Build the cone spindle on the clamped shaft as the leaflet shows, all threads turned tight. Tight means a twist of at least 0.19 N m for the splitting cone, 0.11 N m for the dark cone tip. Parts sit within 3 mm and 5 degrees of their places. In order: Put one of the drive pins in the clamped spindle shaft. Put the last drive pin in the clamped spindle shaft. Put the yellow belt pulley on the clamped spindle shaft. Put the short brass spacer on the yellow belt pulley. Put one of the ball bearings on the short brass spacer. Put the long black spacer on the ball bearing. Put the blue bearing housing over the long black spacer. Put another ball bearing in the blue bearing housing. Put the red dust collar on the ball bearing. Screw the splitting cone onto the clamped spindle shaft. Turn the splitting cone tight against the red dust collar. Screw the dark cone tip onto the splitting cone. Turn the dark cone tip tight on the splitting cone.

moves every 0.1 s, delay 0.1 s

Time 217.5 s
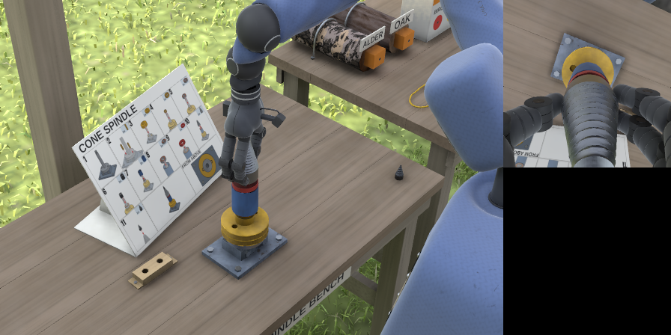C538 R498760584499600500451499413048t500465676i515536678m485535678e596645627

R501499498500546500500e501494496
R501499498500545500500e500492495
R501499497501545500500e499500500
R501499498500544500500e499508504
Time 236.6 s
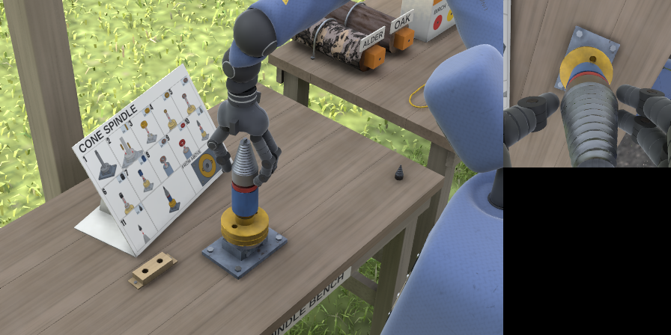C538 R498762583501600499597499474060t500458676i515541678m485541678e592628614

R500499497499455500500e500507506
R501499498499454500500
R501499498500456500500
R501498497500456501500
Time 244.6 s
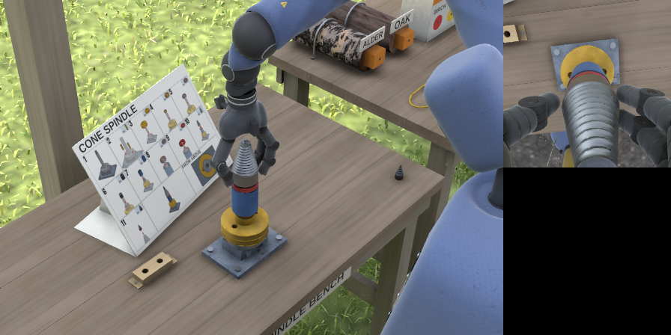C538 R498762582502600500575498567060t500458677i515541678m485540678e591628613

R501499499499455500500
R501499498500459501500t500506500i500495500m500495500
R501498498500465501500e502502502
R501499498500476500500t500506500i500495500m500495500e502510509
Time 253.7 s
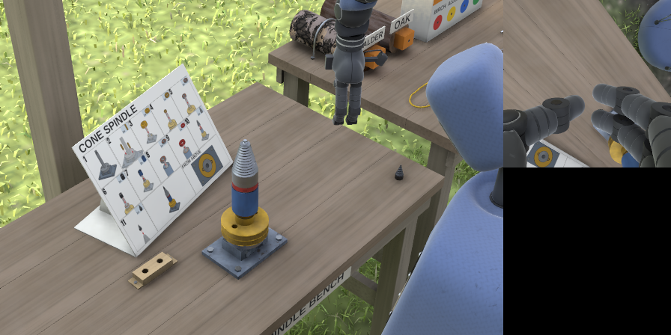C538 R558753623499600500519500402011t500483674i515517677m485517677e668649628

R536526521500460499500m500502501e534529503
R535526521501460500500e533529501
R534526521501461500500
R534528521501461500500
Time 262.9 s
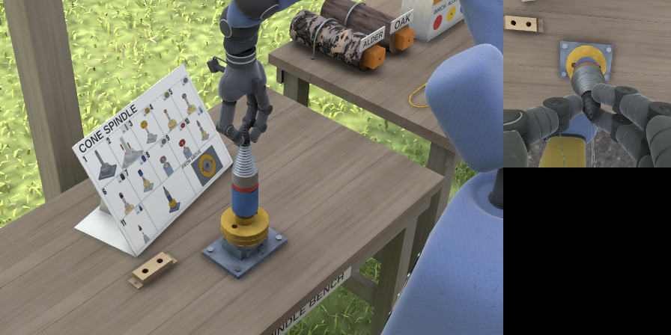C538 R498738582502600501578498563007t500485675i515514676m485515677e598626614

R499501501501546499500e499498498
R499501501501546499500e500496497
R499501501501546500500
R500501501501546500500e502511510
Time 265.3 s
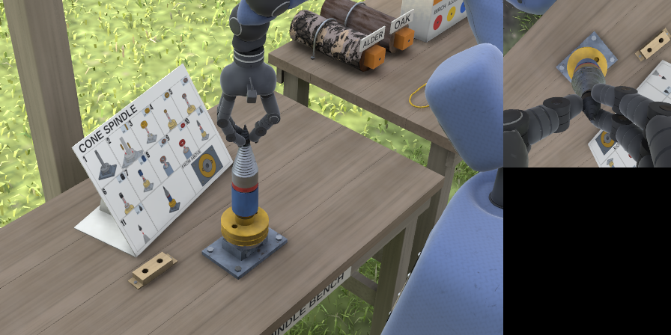C538 R499738583498600501401498512007t500484675i515514677m485515677e603628617

R500501499500532500500t500499500i500501500m500501500e498504503
R500501499500519500500t500498500i500502500m500502500
Rt500497500i500504500m500503500
Rt500497499i500505500m500505500
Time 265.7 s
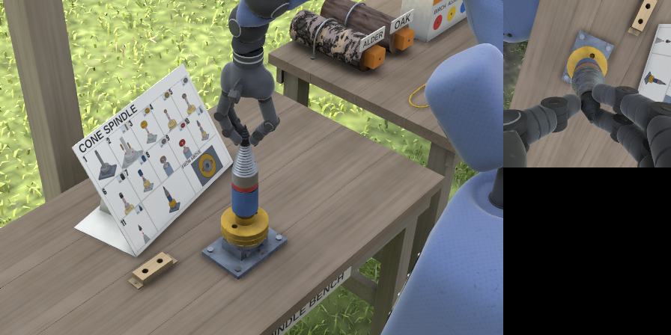C538 R499738582498600501409497541012t500481676i515516676m485517677e602628617

Rt500493500i500509501m500508500
Ri500509501
R500499499500498500500i500505501m500504501
R500499499500489500500t500498501
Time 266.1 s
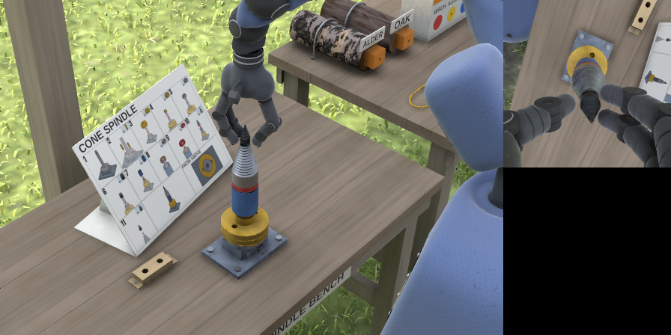C538 R499739583498600501409498540026t500475676i515524677m485524677e603628617

R500499499500477500500
R500498500500465500500e503497498
R500498500500457500500
R500498500499455500500e504494496
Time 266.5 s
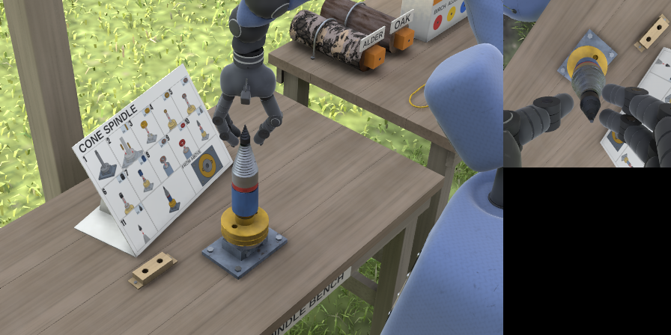C538 R499739583498600500400498495028t500474677i515525678m485525678e603627616

R500499500499454500500
R499499500500453500500e501493495
R499499500500454501500
R499499500500453501500e500492493
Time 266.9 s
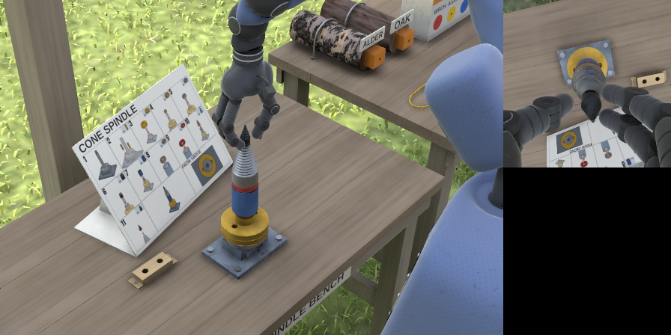C538 R499739584498600499425498434028t500474677i515525678m485525678e604624614

R499499500500454500500
R499498499500454500500e497491491
R498498499500453500500
R498499499500453500500e496491491
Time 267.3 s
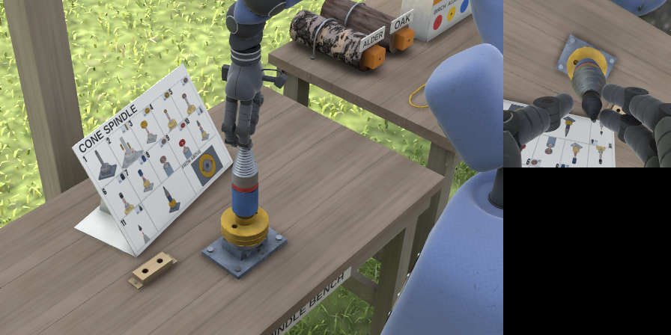C538 R499739584500600498483498401028t500474677i515525678m485525678e603620610

R498499498499454500500
R499499498499454500500e496490489
R498498498500454501500
R499498498500454501500e495489487
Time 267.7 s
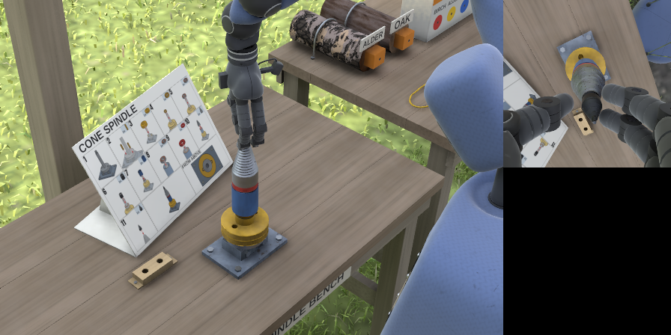C538 R498739584501600497541497409028t500474677i515525678m485525678e602616606

R499499497500454501500
R499499497500454500500e494489487
R499499497500454500500
R499498497500453500500e496489485
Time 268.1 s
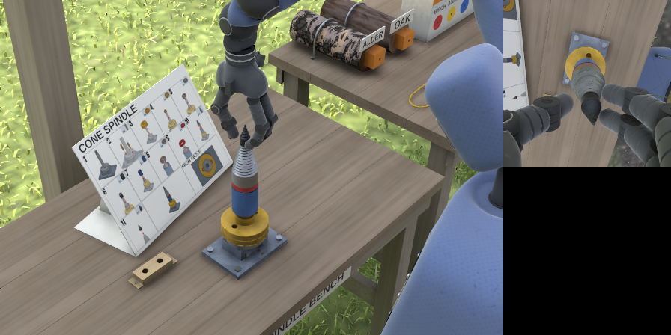C538 R497739584503600499592497461028t500474677i515525678m485525678e599610599

R500499497500454501500
R500499496499454501500
R500498497499455500500e498500501
R501499497500455500500e498504505
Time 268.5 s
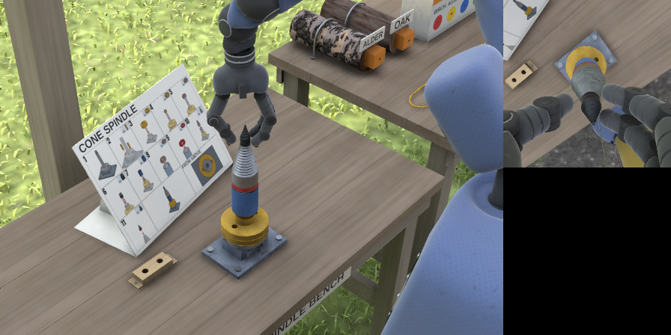C538 R497738583502600500596498527028t500474677i515525678m485525678e599607595

R501500497500455500500e500508510
R501499497500454500500
R501498497500453500500e502506508
R501498497500453500500
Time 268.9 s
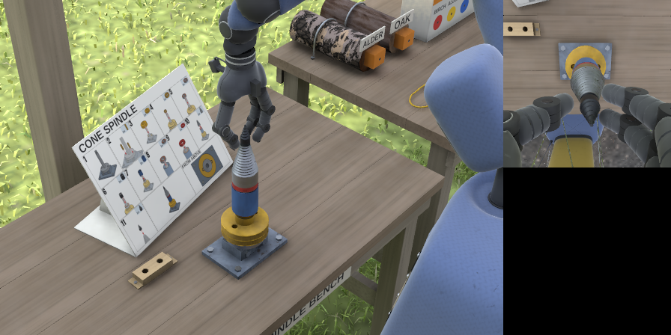C538 R498739582502600502559497580028t500474677i515525678m485525678e599608597

R502499498499454500500t500504500i500497500m500496500
R502499498499460500500t500505500i500490500m500490500e503505508
R501499498500469501500t500505500m500495500e504516520
R501499499500481500500t500505500i500496500m500494500e502515518
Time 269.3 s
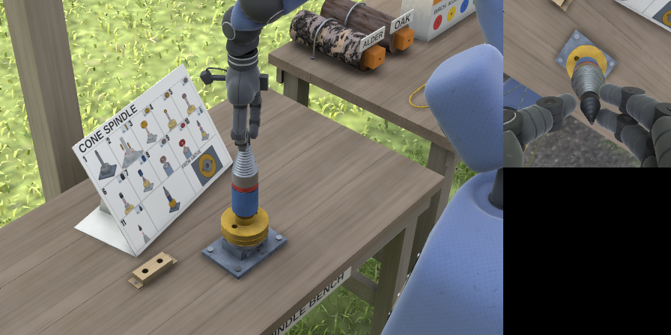C538 R498739582501600502510498599019t500478677i515520678m485519678e600609598

Rt500505500i500497500m500499500
R500498497500499500500t500503499m500497499
Rt500510495i500492497m500492497
R500499498500502500500t500516492i500487494m500486494
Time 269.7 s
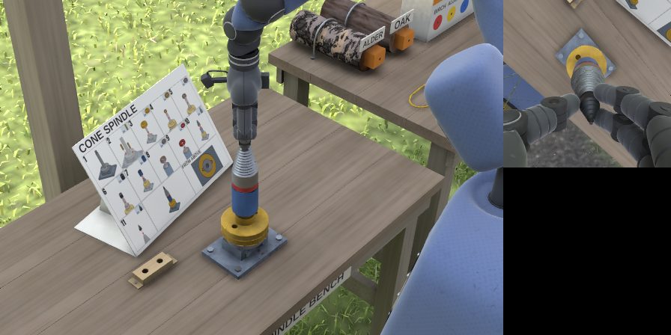C538 R498739582500600502499498600011t500482676i515516678m485517678e601612602

R499499499500511500500i500486494
R499498499500522500500t500516493i500486494m500486494
R499498499501533500500t500517493
R498498499501542500500t500519491i500485494m500484494e495509508
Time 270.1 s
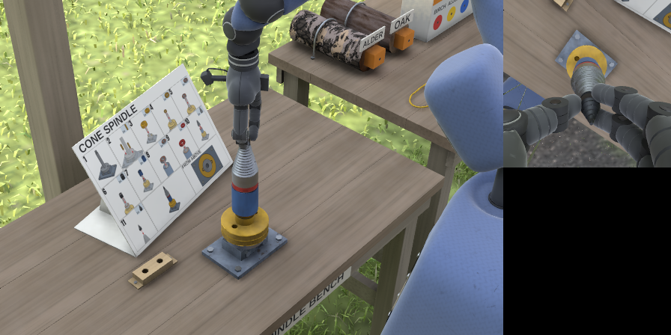C538 R498739582501600502520498598008t500483675i515514677m485515677e600614603

R498498500501546500500
R498498500500546500500
R498498500500546500500i500485494m500484493e497512510
R498498500500546499500
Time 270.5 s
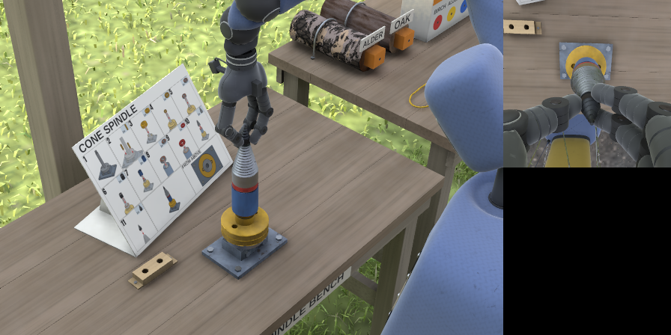C538 R498739583502600501576498565008t500484675i515514677m485515677e599618607

R499498500501546499500
R499498501501546500500e500512511
R499498501501546500500
R500498501501546500500
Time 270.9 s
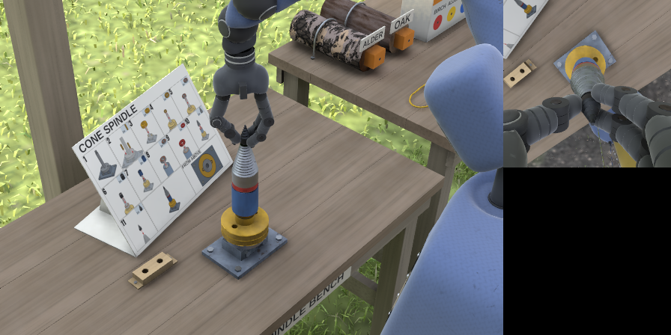C538 R497739583503600500600497496008t500484675i515514677m485515677e599623612

R500498501501546500500e502512510
R500498501501546500500
R500498501501546500500e503511510
R501498501500546500500
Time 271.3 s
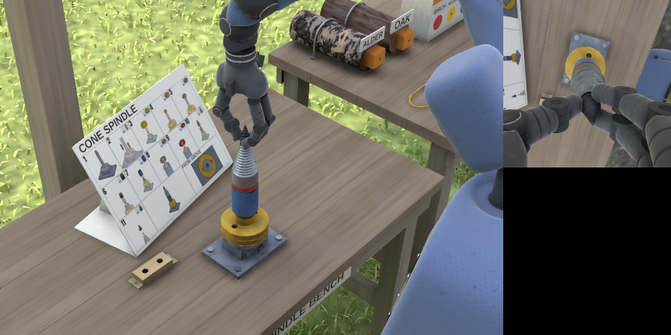C538 R498739584502600499581498442008t500484675i515514677m485515677e599627615

R501498500500546500500e504511510
R501498500501546500500t500517493i500484493m500483493
R501498500501546499500e503505505
R501498500501547500500e505496498
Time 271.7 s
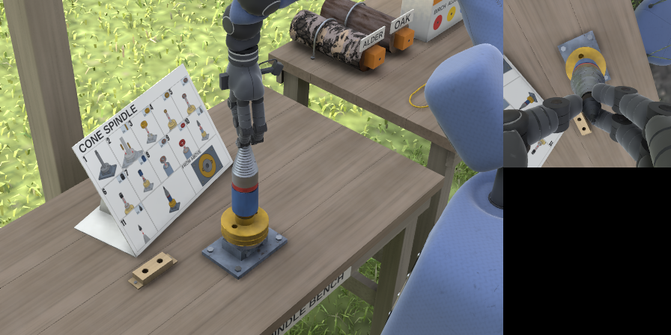C538 R498739584500600498528498404008t500484675i515514677m485515677e601631619

R501498499501547500500e506496499
R502498499501546500500t500515493i500485493m500485493
R501498499500546500500t500515493i500486494m500486494e503509508
R501498499500546500500t500514494
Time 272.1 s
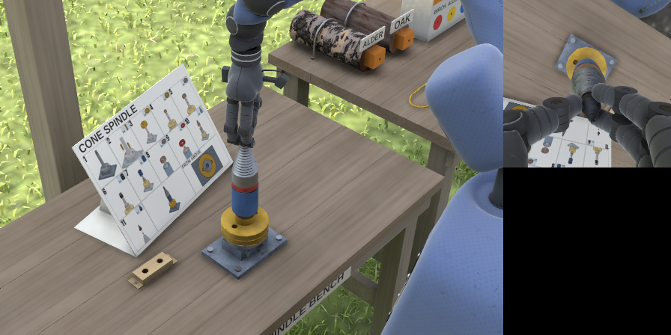C538 R499739584499600498454498411008t500484675i515514677m485515677e603632620

R501498498501546500500e501508506
R501498498501546499500e502496497
R501498498501547499500e502492494
R501498498501547500500t500513494m500487495e501498499
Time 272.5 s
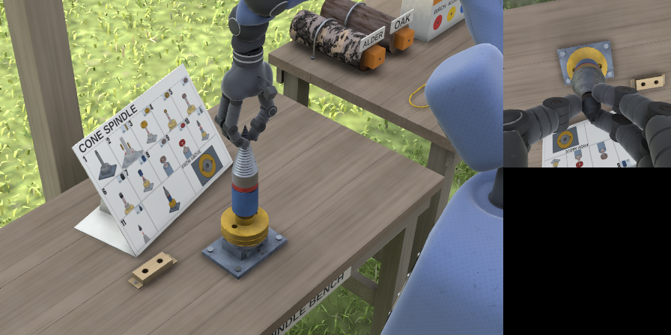C538 R499739583498600499409498459008t500484676i515514677m485515677e603631619

R500498498500546500500
R500499498500545500500t500511495i500489495m500489496e500502501
R500499498501540500500t500504499i500496499m500496499e500497497
R500498498501533500500t500500499i500501500m500501500
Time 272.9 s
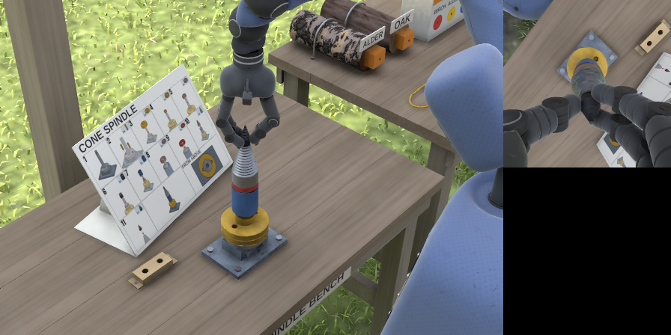C538 R499739583498600500401498514008t500483676i515514677m485514677e603632620

R500498499500519500500t500499500i500502500m500502500
Rt500498500i500503500m500503500
Rt500497500i500504500m500504500
Rt500493500i500508500m500507500
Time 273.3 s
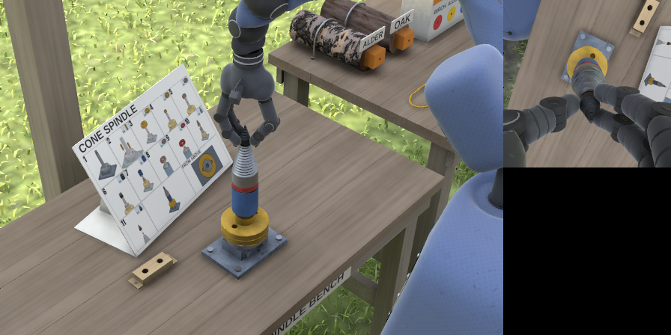C538 R499739583498600501407498537014t500481676i515517678m485517677e602632620

Ri500509500
Ri500506500
R500499498500498500500i500502500
R500499498500489500500
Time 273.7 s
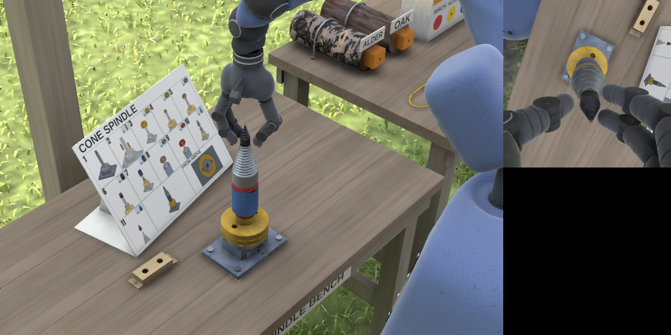C538 R499739583498600501407498537027t500474676i515525678m485523677e602632620

R501499499500477500500e502496498
R501499500500465500500m500501501
R500498500500457500500e504494497
R500499500500455500500
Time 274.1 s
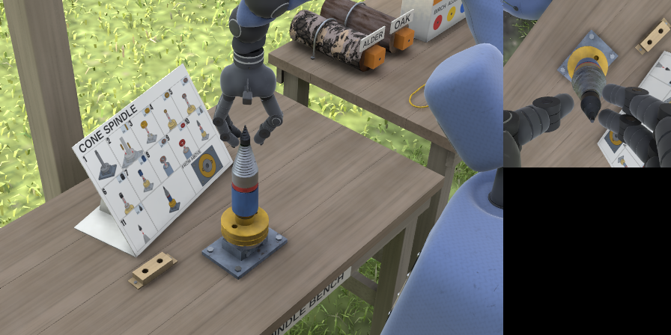C538 R499739583498600500400498499028t500474676i515525678m485524678e603630619

R500499500500454500500e503495497
R499499500499453501500
R498498500499454501500e501493495
R499499500500453500500
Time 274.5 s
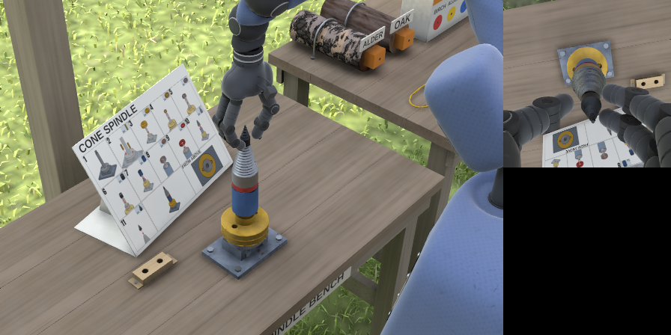C538 R499739584498600498428497431028t500474676i515525678m485525678e604627616

R499498499500453500500e497491492
R498499499500454500500
R498498499500454501500e498492492
R499499499500454500500
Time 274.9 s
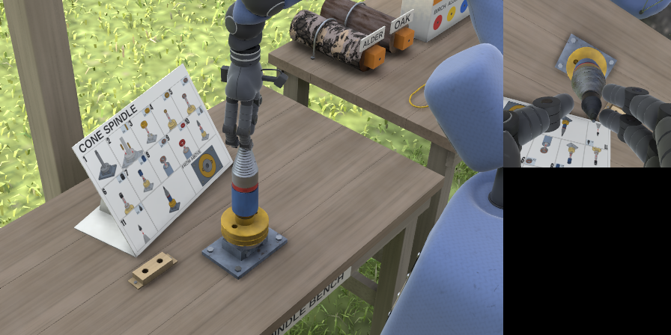C538 R498739584500600498479498402028t500474676i515525678m485525678e603623613

R499498498500454500500e496491490
R498498498500453500500
R498498498499453501500e496489489
R498499498499454501500
